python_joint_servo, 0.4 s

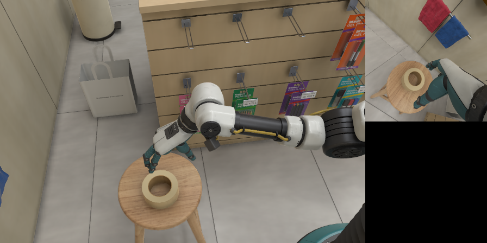R joints 30 15 89 24 -69 -16, 592 -297 570, 0 0 -100, 97 26 0, 96, tips 15 -12 123, 23 106 124, 6 106 125, -10 40 66, -22 39 60. Torso joints 153. Camera 517 177 1324, 5 -63 -77, -100 -1 -5
arm.servo_j([0.525, 0.260, 1.555, 0.426, -1.207, -0.278])
arm.gripper.move(0.096)
arm.move_thumb(0.015, -0.012, 0.123)
arm.move_index(0.023, 0.106, 0.124)
arm.move_middle(0.006, 0.106, 0.125)
arm.move_ring(-0.010, 0.040, 0.066)
arm.move_little(-0.022, 0.039, 0.060)
torso.move(0.153)

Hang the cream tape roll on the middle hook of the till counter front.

arm.servo_j([0.522, 0.250, 1.507, 0.424, -1.161, -0.299])
arm.gripper.move(0.079)
arm.move_thumb(0.015, -0.001, 0.124)
arm.move_index(0.023, 0.091, 0.125)
arm.move_middle(0.006, 0.094, 0.125)
arm.move_little(-0.021, 0.039, 0.060)
